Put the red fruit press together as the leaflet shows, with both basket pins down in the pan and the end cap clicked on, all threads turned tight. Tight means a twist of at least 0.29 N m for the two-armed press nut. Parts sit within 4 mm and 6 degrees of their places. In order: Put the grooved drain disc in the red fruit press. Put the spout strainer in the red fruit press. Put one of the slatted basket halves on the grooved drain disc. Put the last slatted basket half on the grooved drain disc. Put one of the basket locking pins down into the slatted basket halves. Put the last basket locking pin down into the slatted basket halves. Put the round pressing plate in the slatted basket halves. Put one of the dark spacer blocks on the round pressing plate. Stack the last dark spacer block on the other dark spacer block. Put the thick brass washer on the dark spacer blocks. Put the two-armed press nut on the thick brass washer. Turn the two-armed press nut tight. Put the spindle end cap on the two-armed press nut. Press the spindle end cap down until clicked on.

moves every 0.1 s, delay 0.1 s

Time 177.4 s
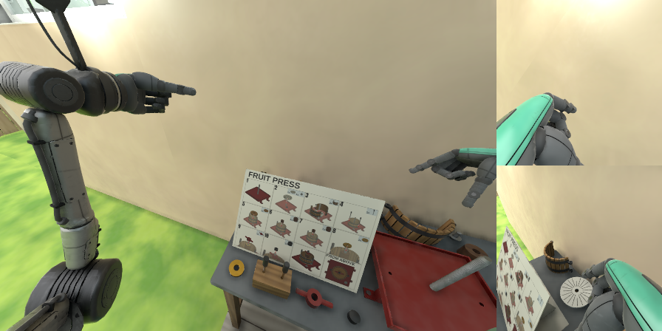C537 R613567322444582487476500597071t515488623i515606624m506543574r490540566l479539560e620556231 L459519350580523555559486420072t515512623i515394624m506457575r490460566l479461560e422584274

B500496505
hold
hold
hold
hold
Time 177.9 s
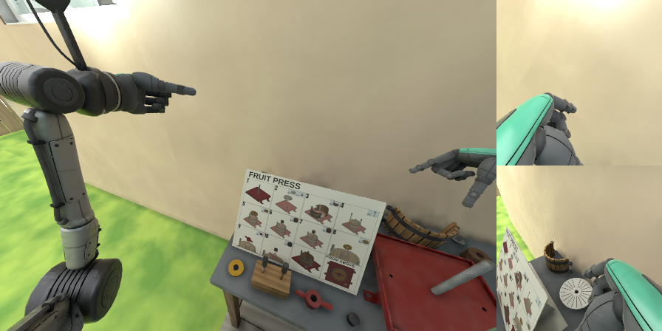C537 R613567322444582487476500597071t515488623i515606624m506543574r490540566l479539560e621556231 L459519350580523555559486420072t515512623i515394624m506457575r490460566l479461560e423584273

hold
hold
hold
hold
Re499503502
Re496511506
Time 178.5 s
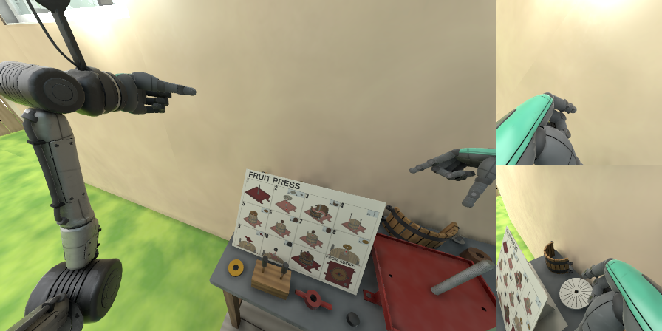C537 R613567322444582487476500597071t515488623i515606624m506543574r490540566l479539560e621556231 L459519350580523555559486420072t515512623i515394624m506457575r490460566l479461560e423584273

Re493519511
Re491522514
R500500500e490521515
Re488520516
R500500499e487520518
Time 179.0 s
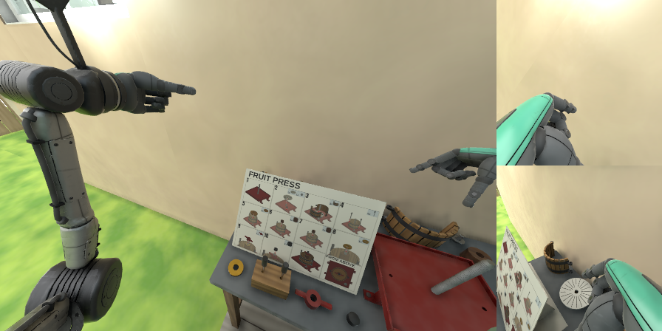C537 R613566322444582487476500597071t515488623i515606624m506543574r490540566l479539560e618564236 L459519350580523555559486420072t515512623i515394624m506457575r490460566l479461560e423584274

Re486519519
hold
Re496505507
hold
hold
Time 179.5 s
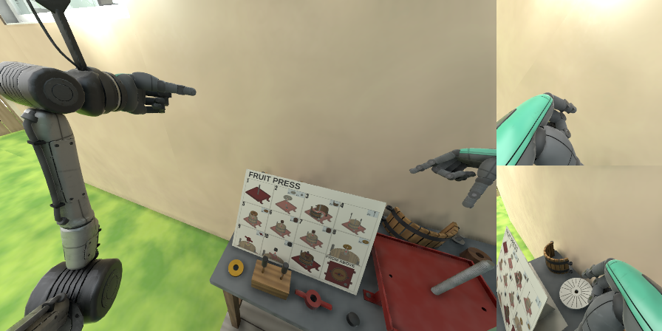C537 R613567322444582487476500597071t515488623i515606624m506543574r490540566l479539560e613571243 L459519350580523555559486420072t515512623i515394624m506457575r490460566l479461560e423584273

hold
hold
R501507506501497498500t500504501i500496501e504494498
R503516513502494495500t500510502i500491502e507488498
R505526520504490492500t500508501i500492501e506486504
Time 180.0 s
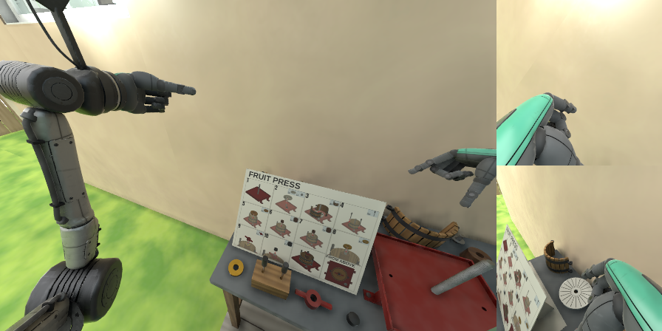C537 R614568323446583486474499596067t515490624i515603625m506543574r490540566l479539560e613571244 L459519350580523555559486420072t515512623i515394624m506457575r490460566l479461560e423584274

R506533525505488489500t500506500i500494500
R506538529506486488500t500503500i500495500
R505541530506486487500i500499500
R502544530506486488500t500507501i500492501m500500499l500500499
R498547529505488489500t500501500i500499500m500501500l499500500
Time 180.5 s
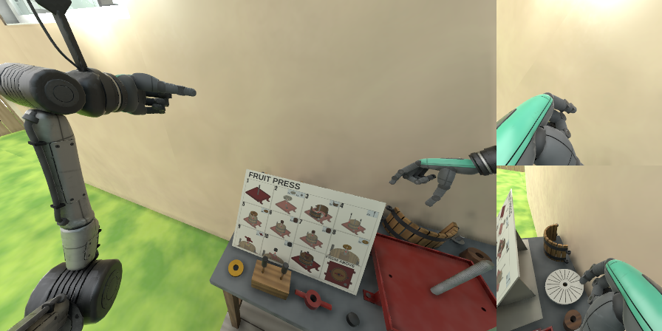C537 R617587336467593483452499588054t515499625i515594625m506543574r490540566l479539560e614565250 L459519350580523555559486420072t515512623i515394624m506457575r490460566l479461560e423585273

R492549526504491492500t500505500i500494500l500500499
R488549523503494494500t500514500i500486500m500500497r500500497l500501498
R483549520t499500500i499500500m500499500r499500500l501500500e481518516
R480547517501499498500t500495499i500508499m500500501r500500501l500500501
R478546515r500500502
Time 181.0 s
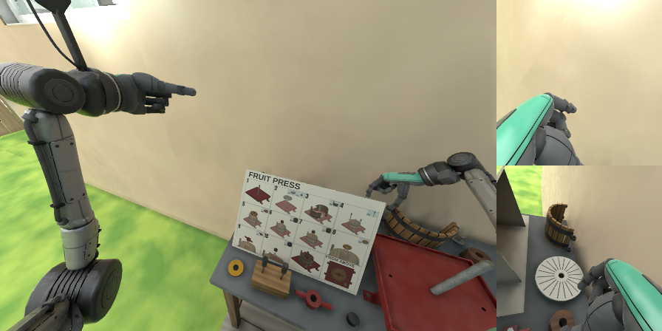C537 R612612348478596484442500581042t515507625i515585626m506543573r490540565l479539559e607570262 L459519350580523555559486420072t515512623i515394624m506457575r490460566l479461560e423584273

R478543514
R477539512i500501500
R477535510
R479530508
R479526506
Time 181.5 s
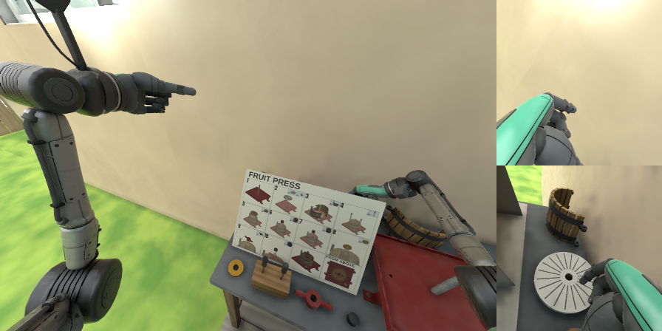C537 R601632354479596484442500581051t515502624i515592625m506544574r490540566l478539559e598576267 L459519350580523555559486420072t515512623i515394624m506457575r490460566l479461560e423584273

R482522505
R485518504
R491510503
hold
hold
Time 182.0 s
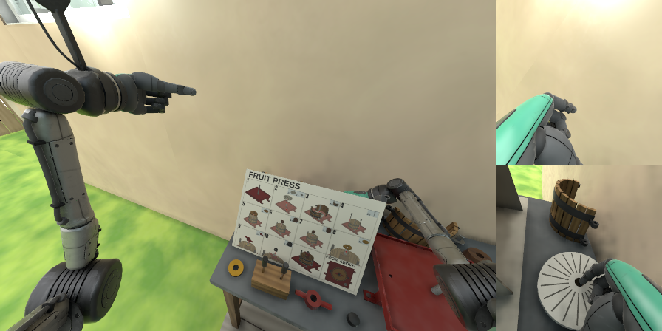C537 R594641357479597484442500581051t515502624i515592625m506544574r490540566l478539559e593579269 L459519350580523555559486420072t515512623i515394624m506457575r490460566l479461560e423584273

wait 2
R499500500
R499502500501500500500
R498504500501499501500
R498505500501499501500
R497505501
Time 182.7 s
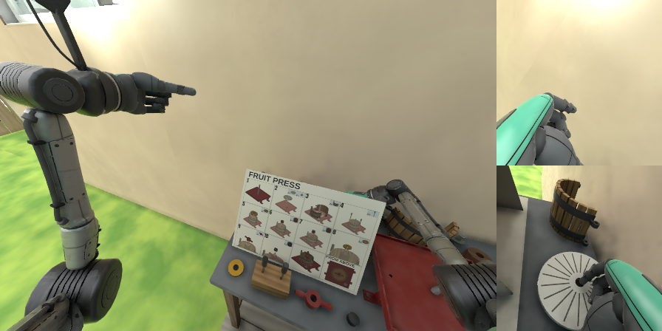C537 R593642357478597485441499581051t515502624i515592625m506544574r490540566l478539559e593580269 L459519350580523555559486420072t515512623i515394624m506457575r490460566l479461560e423584273

R498505501501500500500
R499505500
R500505500
R500505500
R500505500
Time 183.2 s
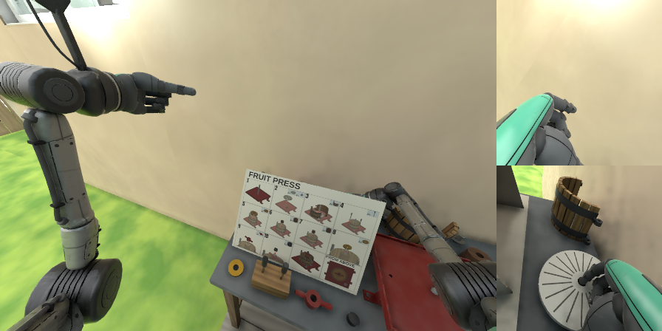C537 R592645357478597486441498581051t515502624i515592625m506544574r490540566l478539559e592580270 L459519350580523555559486420072t515512623i515394624m506457575r490460566l479461560e423584273

R500505500
hold
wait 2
R500500499t500504500i500496500
Rt500506500i500494500
Rt500506500i500494500
